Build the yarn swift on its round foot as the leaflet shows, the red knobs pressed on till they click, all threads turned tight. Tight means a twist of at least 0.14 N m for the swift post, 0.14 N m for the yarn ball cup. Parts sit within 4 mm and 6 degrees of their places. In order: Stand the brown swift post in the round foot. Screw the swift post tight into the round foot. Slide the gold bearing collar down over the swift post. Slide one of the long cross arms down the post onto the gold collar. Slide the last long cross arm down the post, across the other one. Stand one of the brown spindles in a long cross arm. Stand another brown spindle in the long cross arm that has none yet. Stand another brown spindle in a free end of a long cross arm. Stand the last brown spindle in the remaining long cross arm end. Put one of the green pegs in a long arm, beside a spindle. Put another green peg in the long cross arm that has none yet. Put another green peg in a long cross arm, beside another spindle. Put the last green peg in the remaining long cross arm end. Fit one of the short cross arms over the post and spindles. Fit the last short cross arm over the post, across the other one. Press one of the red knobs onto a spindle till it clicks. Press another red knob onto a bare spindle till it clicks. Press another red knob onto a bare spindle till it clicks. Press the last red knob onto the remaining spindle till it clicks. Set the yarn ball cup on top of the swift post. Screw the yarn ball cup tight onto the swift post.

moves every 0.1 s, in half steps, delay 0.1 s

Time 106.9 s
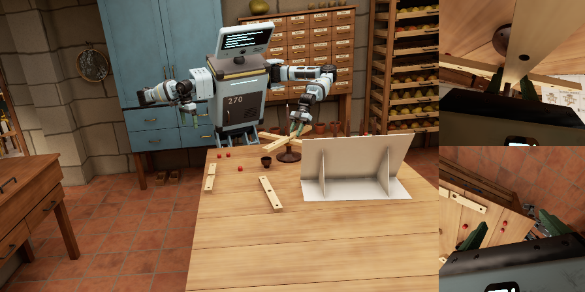C522 R443640694500600500439500580110e380602735 L581665682452576456568501427036e653603765

L501502498499498502500
L500506500
L502508501499498502500
L502508501
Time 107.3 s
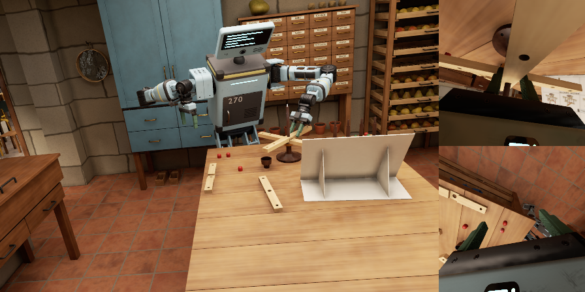C522 R443640694500600500439500580110e380602735 L581666682452575455569501427036e653603765

L502510499
L501514498
L501510498
hold
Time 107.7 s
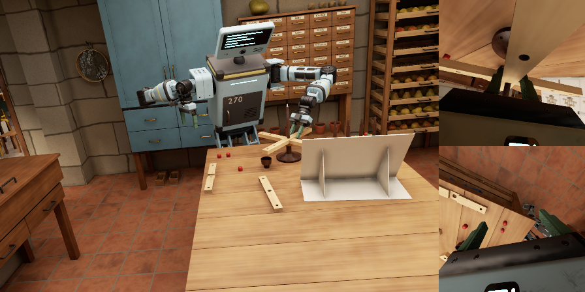C522 R443640694500600500439500580110e380602735 L581668682451575455569502427036e653605765

hold
L502500499500498500516
hold
hold
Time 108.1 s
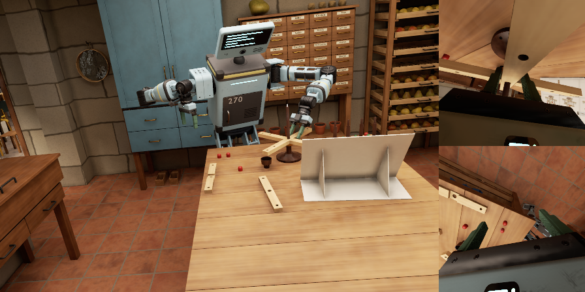C522 R443640694500600500439500580110e380602735 L581668682452575455569502428050e653605765

hold
L503486505
L509464511
L520444510498508491495
